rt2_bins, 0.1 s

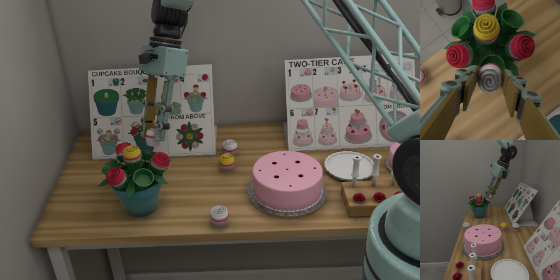R 638 -481 205, 20 37 -91, 71 -70 -13, 44. Base. Camera 404 745 930, 5 -85 -53, -100 -2 -7

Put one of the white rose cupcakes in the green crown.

0 130 129 126 129 127 129 192 128 128 128
